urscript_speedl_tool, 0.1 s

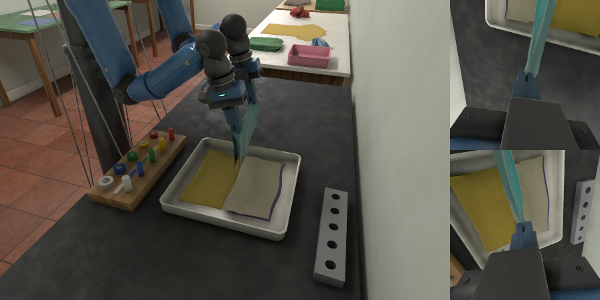R 34 415 693, 29 95 -9, 91 -31 -29, 3. L 89 415 868, 29 95 -10, -91 30 29, 3. Base. Camera 594, 0 58 82, 100 0 0

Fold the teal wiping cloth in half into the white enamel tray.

speedl(in_tool([0.000, 0.000, 0.000, 0.00, 0.00, 0.00]), a=5) # right
rq_move(241) # right
speedl(in_tool([0.000, 0.000, 0.000, 0.00, 0.00, 0.00]), a=5) # left
rq_move(240) # left
set_base([0.000, -0.221, 0.01])
